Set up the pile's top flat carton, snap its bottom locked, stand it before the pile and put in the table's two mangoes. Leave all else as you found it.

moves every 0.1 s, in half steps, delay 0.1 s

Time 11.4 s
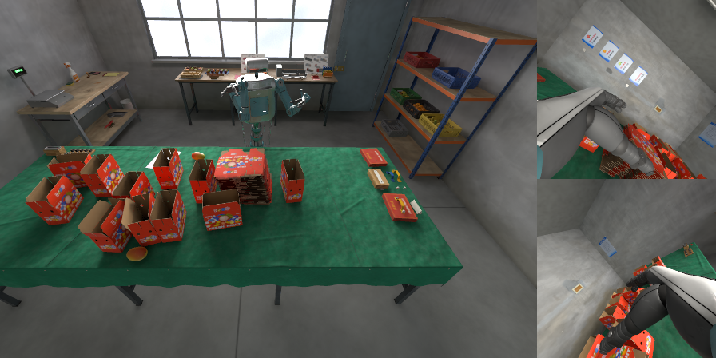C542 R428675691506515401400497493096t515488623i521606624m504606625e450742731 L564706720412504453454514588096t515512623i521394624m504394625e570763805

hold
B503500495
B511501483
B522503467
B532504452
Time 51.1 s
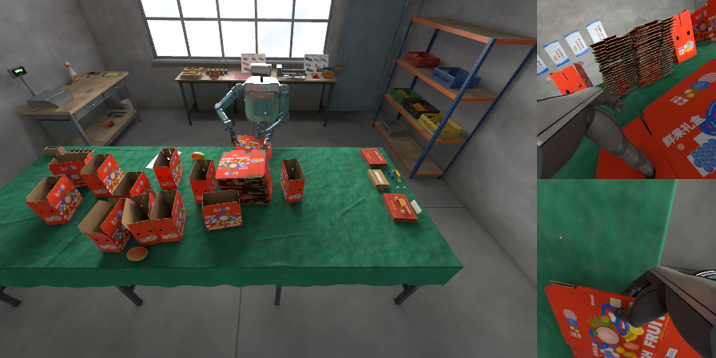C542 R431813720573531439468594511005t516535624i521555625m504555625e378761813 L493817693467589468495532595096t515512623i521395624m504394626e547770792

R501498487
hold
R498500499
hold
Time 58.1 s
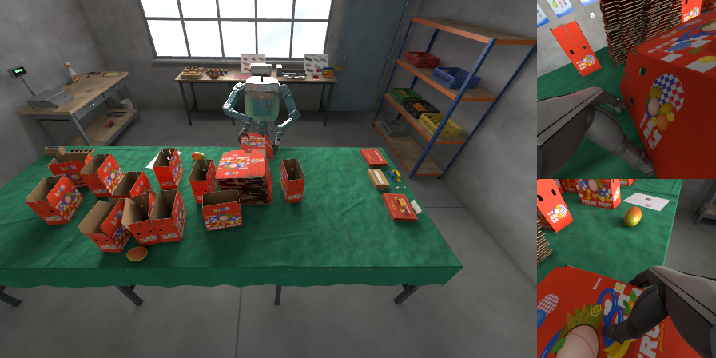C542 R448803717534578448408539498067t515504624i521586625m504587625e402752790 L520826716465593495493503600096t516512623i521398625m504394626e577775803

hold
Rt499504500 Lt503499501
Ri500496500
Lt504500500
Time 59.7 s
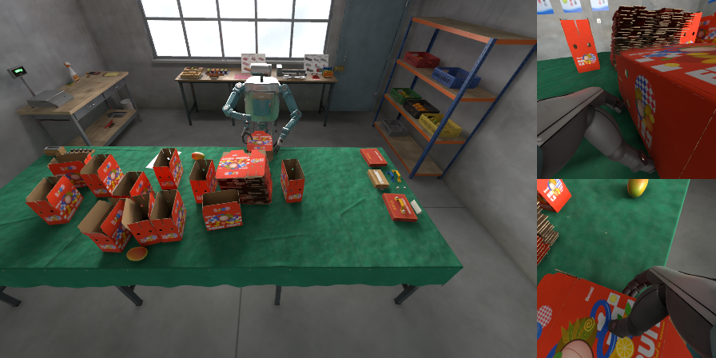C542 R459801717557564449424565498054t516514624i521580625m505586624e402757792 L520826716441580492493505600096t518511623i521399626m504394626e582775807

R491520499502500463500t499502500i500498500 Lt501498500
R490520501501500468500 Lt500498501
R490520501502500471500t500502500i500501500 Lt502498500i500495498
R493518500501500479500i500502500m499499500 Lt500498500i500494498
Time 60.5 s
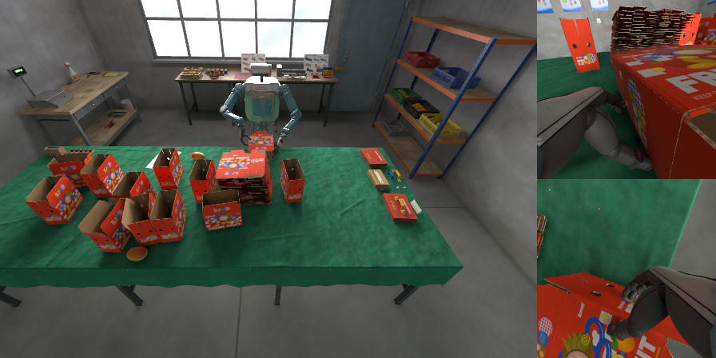C542 R457804717574543449448586498057t515508624i521579625m505581625e393763801 L520826716440580492494505600096t516508623i521392623m504394626e582775807

Rt500504500 L504494500498502499500t503500500i500502501
L522474499493512496500
L539454501488524490500t498499500i500502501
R502506501501500498500 L544438509485530486500t496503501
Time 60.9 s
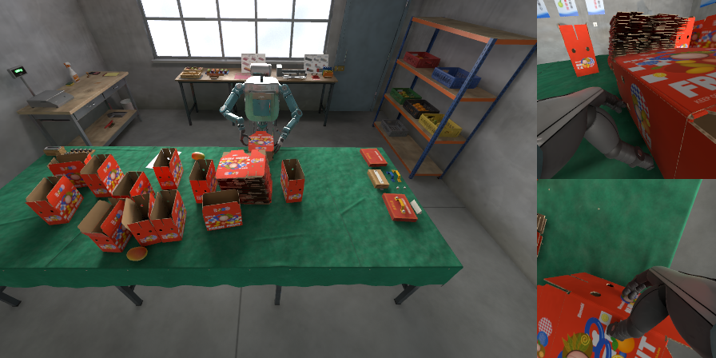C542 R456804717574543449449586498058t515508624i521580625m505581625e393763801 L523822716442581493500508600096t518508623i521394624m504394626e584774806

R499506502 L535428520485530486500t498504501
R496506502502500497500t500504500 L523420531487530487500t499504500
R494506501501500494500 L515414540487528487500t500502500
R490506501500500493500 L507414545486528489500
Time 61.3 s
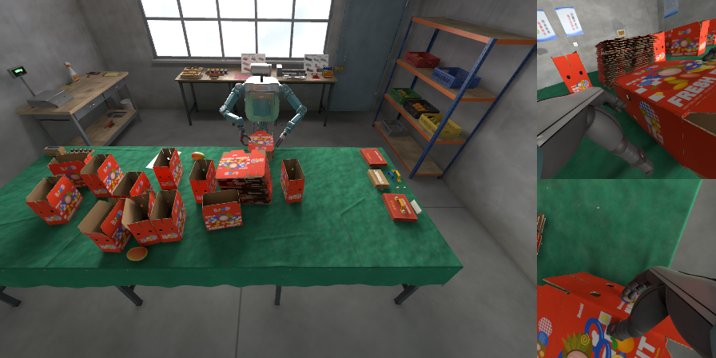C542 R456805717575542449450587498058t515507624i521580625m505582625e393764802 L530807721449586496522518596096t515512623i521395624m504394626e595764808

R490506501500500493500 L498420541488528490500e539456510
R493506500 L469446530489526491500
L442472518489524491500
L425496507491520492500
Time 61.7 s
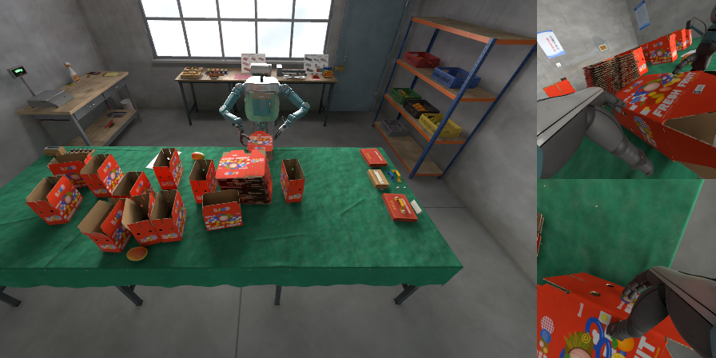C542 R455805717577539449454589498058t516508624i521580625m504582625e391764803 L527793729455589496542524588096t515512623i521395624m504394626e603757809

L426510501493516493500
L442524499
L462532500498504499500
L483530501
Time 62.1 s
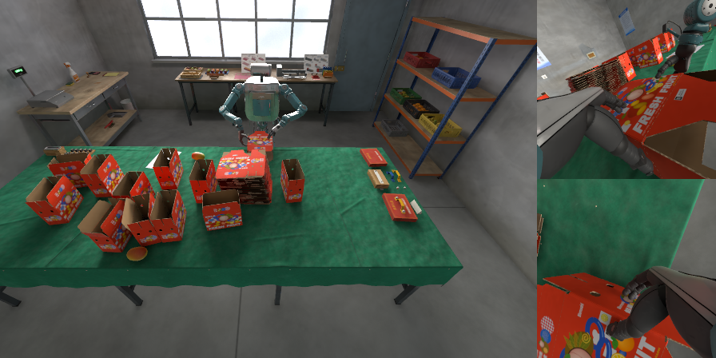C542 R455805717577539449454589498058t516508624i521580625m504582625e391764803 L513796729459591497551526582096t515512623i521395624m504394626e595760804

L496520500
L500512500
hold
hold
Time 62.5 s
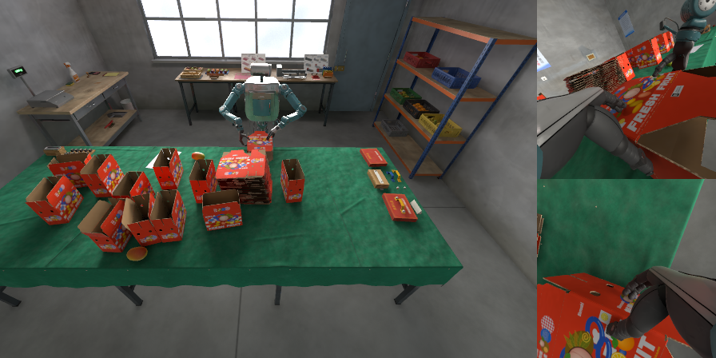C542 R454805717577538449454589498058t516508624i521580625m504582625e391764803 L512798729458591495551528581096t515512623i521395624m505393625e594762804

hold
R500502500502500504500t499501501i500504501m500503501 L500510500
R494498501501500506500t499492501i500513501m500512501 L500512500m498501500
R476492511494496501500t499487500i500522499m500521500e473490514
R457488523487494499500t500482498i500517499m500520499
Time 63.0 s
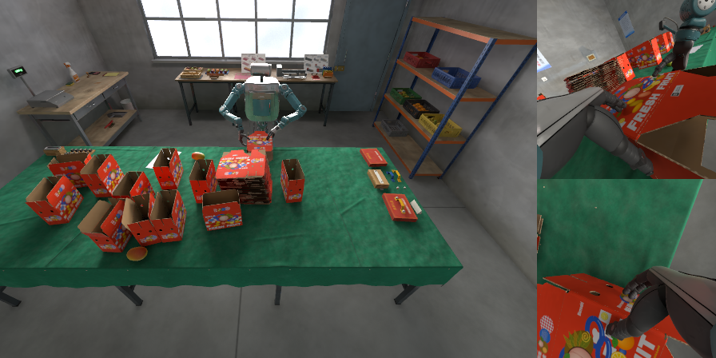C542 R454804718576540449453588498065t516506625i521585626m504587626e391764803 L511798729458591495551528581096t515512623i521395624m506393625e594762804

R446494544477492500500 Lm497503501
R446502560468490501500i500505499 Lm497504501
R452512576461490502500t500498499
R466520585456492498500 Lm497505502
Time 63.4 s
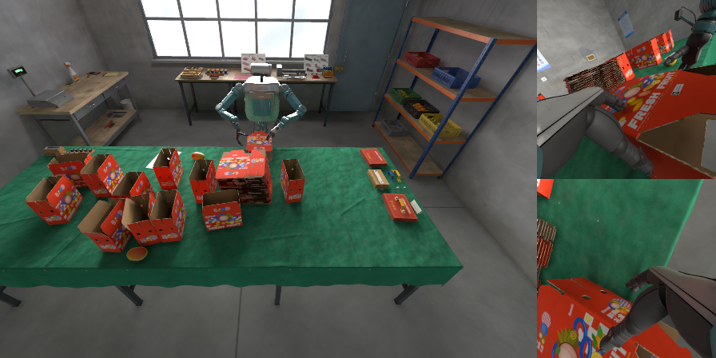C542 R444803726579532448453586482096t516489623i521603625m504606625e378763815 L511799729458591495551528581096t515512623i521395624m505391624e593762804

R484530586455494496500e469532617 Lm497506502
R499538584457496494500 Lm497507502
R510548582458500492500
R517554579460500492500e562588635 Lm498507501
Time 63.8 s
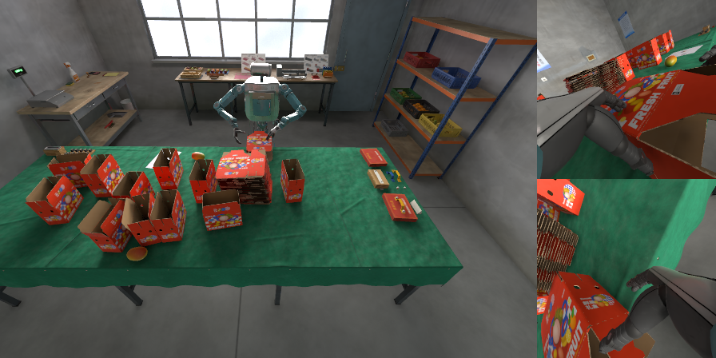C542 R440808744582514444456577454096t516488623i521606624m504606625e370769839 L511798729458591495551528581096t515512623i521395624m504391625e593762804

R519558568464504494500e594592632 Lm498508501
R523558554466508498500e615582614
R540552537469510500500e631570585
R559544518473510502500 Lm499508502
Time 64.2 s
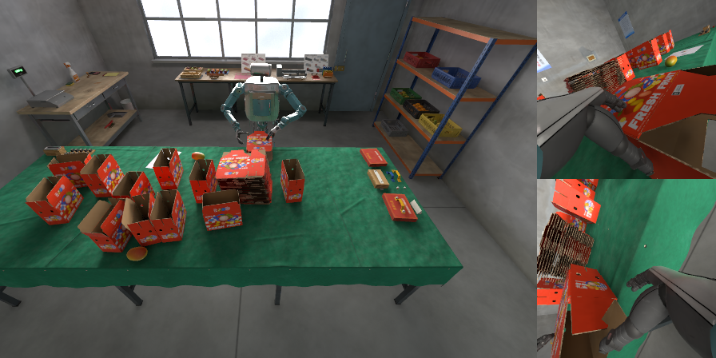C542 R444818758581495442458563435096t516488623i521606624m504606625e387786865 L511798729458591495551529581096t515512623i521395624m503392625e593762804

R576536507476510504500
R586528502478506505500 Lm499509502
R588518499485504502500 L503512502
R586508495492502502500
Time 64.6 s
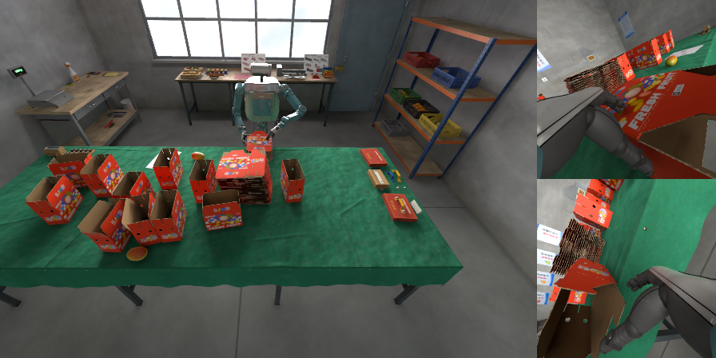C542 R458826761578485439452549427096t516488623i521606624m504606625e416796873 L511798729458591495551529581096t515512623i521395624m504392625e593762804

R583502495 Lm499509501
R580500493499500502500 Lm499510501
R555498495
hold
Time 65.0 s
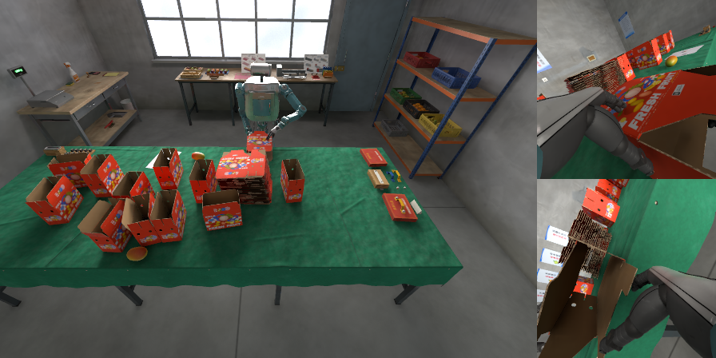C542 R476826760578484439451545426096t516488623i521606624m504606625e433798871 L511798729458591494551529581096t515512623i521395624m504393625e593762804

hold
hold
Lm499510502
hold
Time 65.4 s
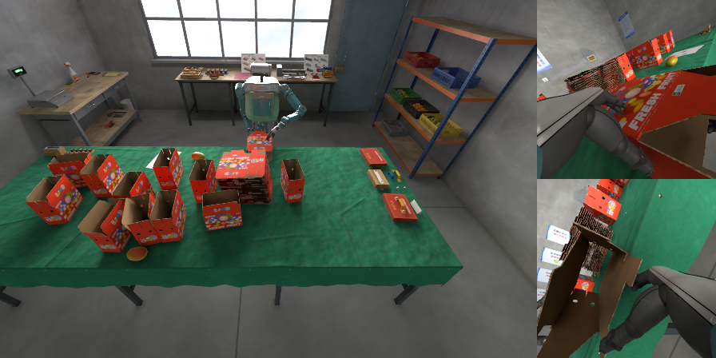C542 R479826760578484439451545425096t516488623i521606624m504606625e436798871 L511798729458591494551529581096t515512623i521395624m504393625e593762804

hold
R499502497
Lm500511502
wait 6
Lm499512501
hold
hold
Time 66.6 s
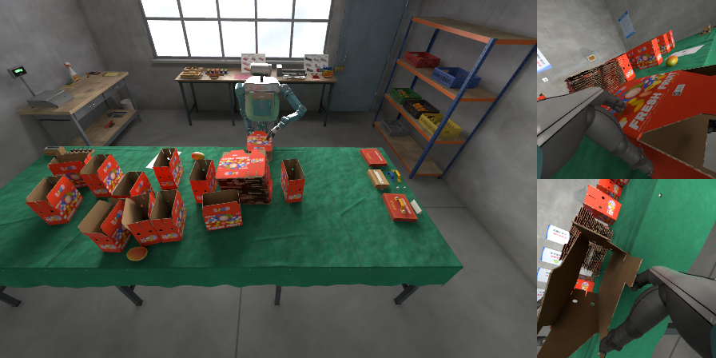C542 R479826760578484439451545426096t516488623i521606624m504606625e435798871 L512798729458591494551529581096t515512623i521395624m504393625e593762804

hold
hold
hold
Lm498511502
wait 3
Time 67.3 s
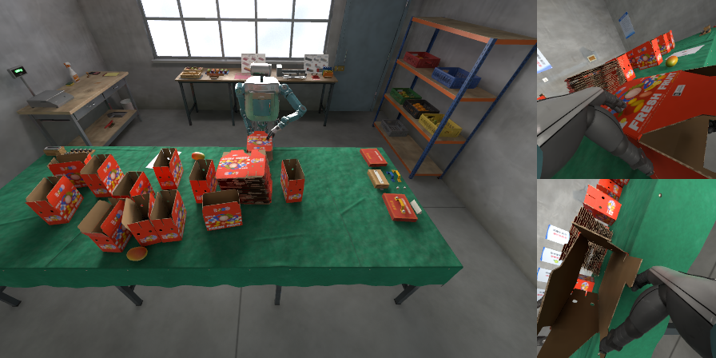C542 R479826760578484439451545426096t516488623i521606624m504606625e435798871 L511798729458590494551529581096t515512623i521395624m504394625e594762804

hold
hold
Lm500511501
hold
hold
hold
hold
hold
hold
Lm499510502
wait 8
Lm499511501
hold
Lm499512501
hold
hold
hold
hold
Lm499511502
hold
hold
hold
Lm500511502
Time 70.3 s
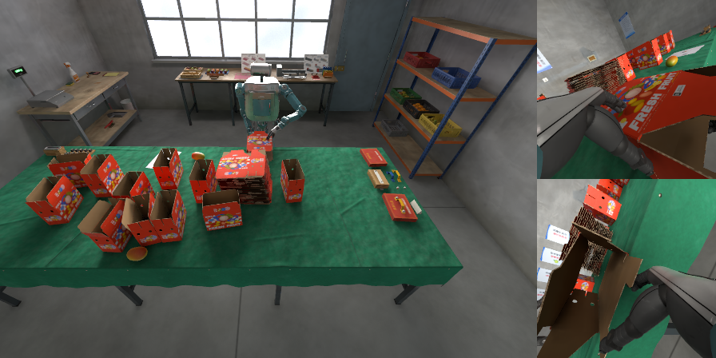C542 R479826760578484439451545426096t516488623i521606624m504606625e435798871 L512798729458590494551529581096t515512623i521395624m504394625e594762804

R504496498502500501500
R514484500502498504500 L505512503
R522474499506496506500 L508512503m499511502
R518472497506494509500 L507512504
R510472495507492511500 Lm499511501
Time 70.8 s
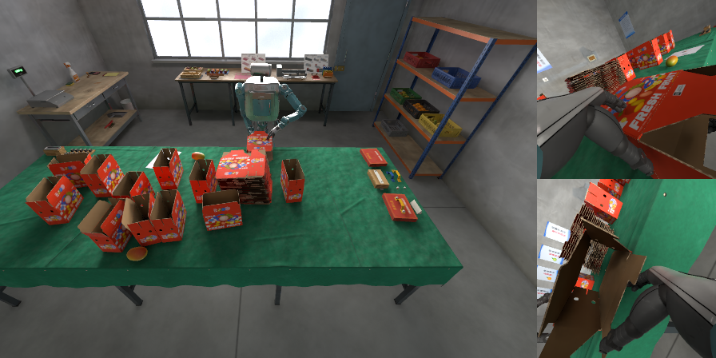C542 R481824760579487440451546426096t516488623i521606624m504606625e435798871 L512798729458590494551529581096t515512623i521395624m505394626e594762804

R509472494507492511500
R509474494507492511500 Lm499511501
R511476490504492512500e477504483
R508478486501494510500e486504482
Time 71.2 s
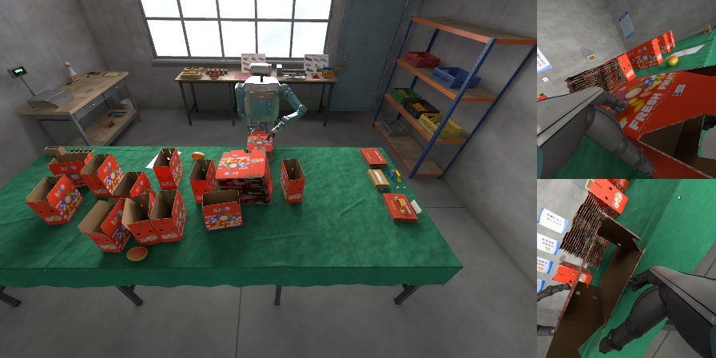C542 R483819759582497443451546426096t516488623i521606624m504606625e428798869 L512798729458590494551529581096t515512623i521395624m504394625e594762804

R507480485499496509500
R506482483497496508500
R507486481497496508500i501499500
R506490480499496506500
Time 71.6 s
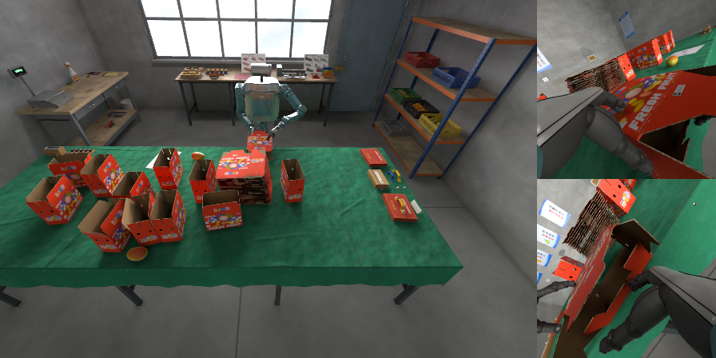C542 R485814756584503446451543424096t516488623i520606624m504606625e426799865 L512798729458591494551529581096t515512623i521395624m504394625e594762804

R504492482499498506500i502500500
R503496483499498506500
R504498486499498506500i501501500
R503500488500498504500
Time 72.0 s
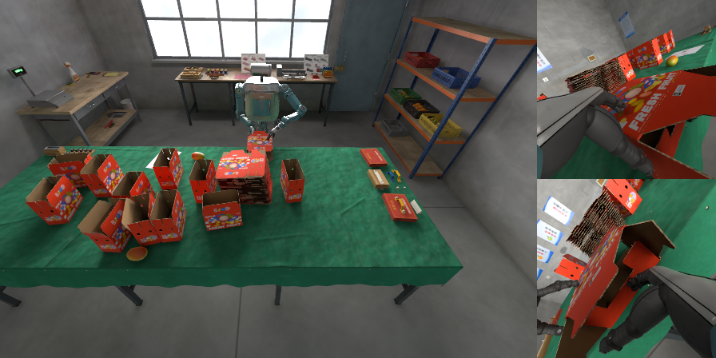C542 R486813752585506448450540423096t516488623i522605624m504606625e425800860 L512798729458591494551529581096t515512623i521395624m504394625e594762804

R504502490
R501502494501500503500
hold
hold
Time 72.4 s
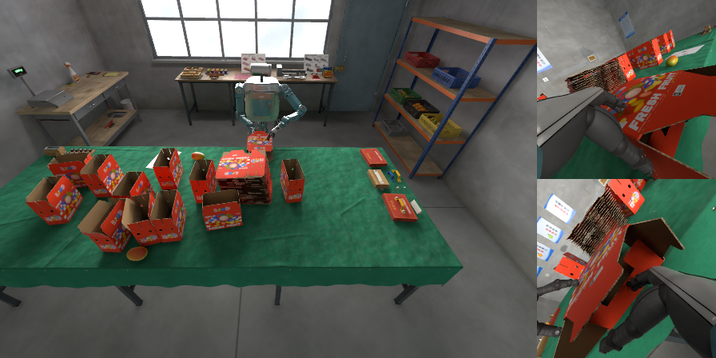C542 R487813750585508449450538423096t516488623i522605624m504606625e425800858 L512798729458591494551529581096t515512623i521395624m504394625e594762804

Ri499501499
hold
hold
hold
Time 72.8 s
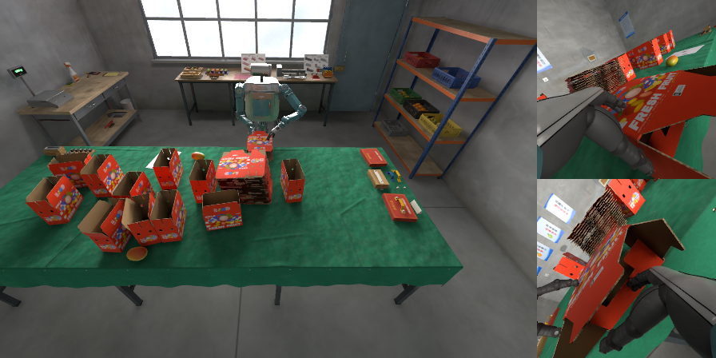C542 R487813750585509449449538423096t516488623i521605624m504606625e425800858 L512798729458591494551529581096t515512623i521395624m504394625e594762804

hold
Ri500499500
hold
Ri500497501
Ri500495502
Ri500494502
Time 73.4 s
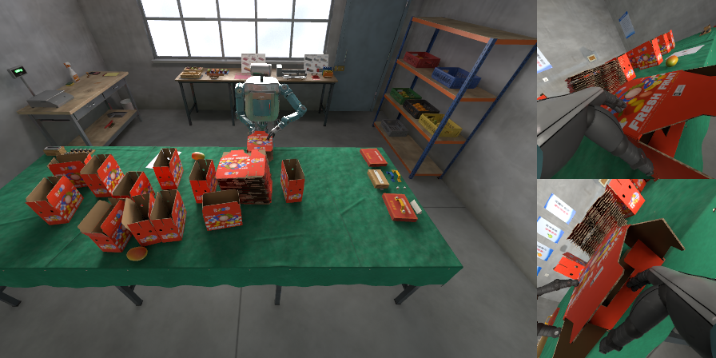C542 R487813750585509448449538423096t516488623i521604624m504606625e425800858 L512798729458591494551529581096t515512623i521395624m504394625e594762804

Ri500495501
Ri500497501
Ri500497501
hold
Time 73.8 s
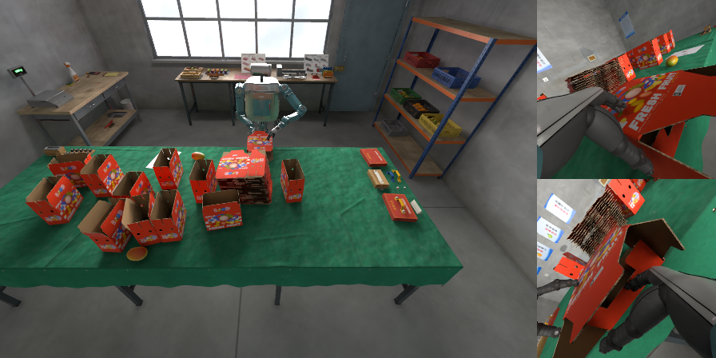C542 R487813750585509448449538423096t516488623i521597626m504606625e425800858 L512798729458591494551529581096t515512623i521395624m504394625e594762804

Ri500500499
Ri500508498
Ri500510498
Ri500506499
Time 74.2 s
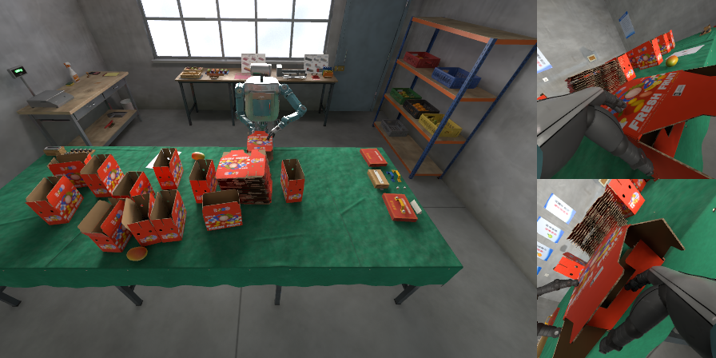C542 R487813750585509448449538423096t516488623i521597626m504606625e425800858 L512798729458591494551529581096t515512623i521395624m504394625e594762804

Ri500505498
hold
Ri501504498
Ri501503499
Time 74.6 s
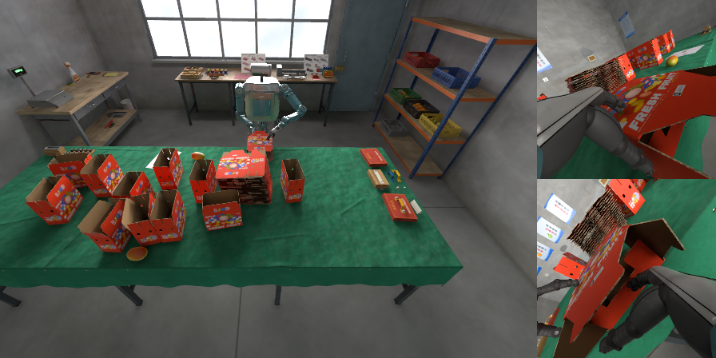C542 R487813750585509449449538423096t516488623i521605624m504606625e425800858 L512798729458590494551529581096t515512623i521395624m504394625e594762804

hold
hold
hold
Ri500499500
Ri500498500
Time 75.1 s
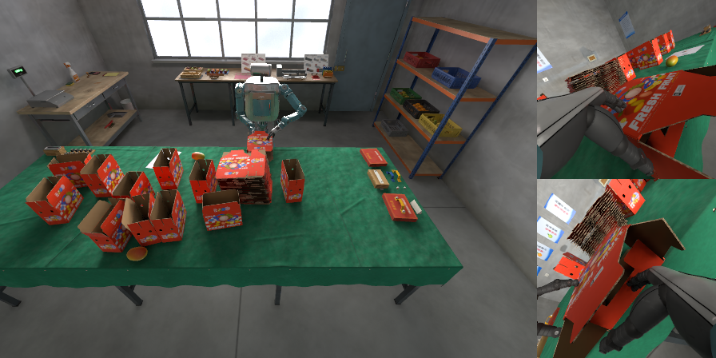C542 R487813750585509449449538423096t516488623i522607623m504606625e425800858 L512798729458590494551529581096t515512623i521395624m504394625e594762804

Ri500497501
Ri499494502
Ri499492502
Ri499493502
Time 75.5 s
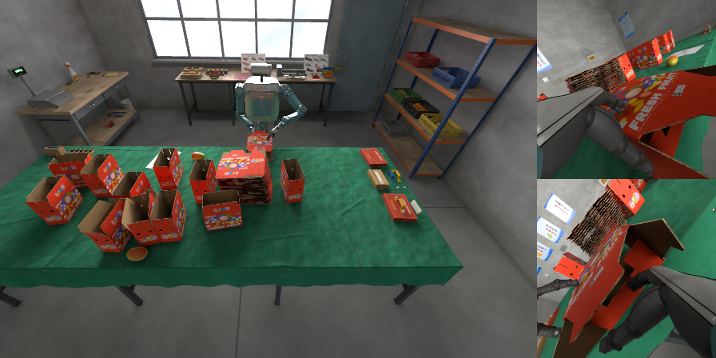C542 R487813750585509448449538423096t515488623i521603624m504606625e425800858 L512798729458590494551529581096t515512623i521395624m504394625e594762804

Ri500495501
Ri500496501
Ri501506499
Ri501509498
